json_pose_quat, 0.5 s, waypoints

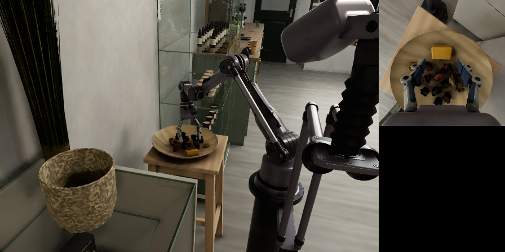R 368 -349 826, -19 27 -94, 85 53 -2, 75. Camera 102 781 1464, 21 -87 -44, -97 -24 3
{"arm": {"position": [0.368, -0.349, 0.826], "rotation": [0.149, -0.478, -0.862, -0.073], "gripper": 0.075}}

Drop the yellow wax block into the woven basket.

{"arm": {"position": [0.353, -0.330, 0.775], "rotation": [0.152, -0.481, -0.860, -0.077]}}
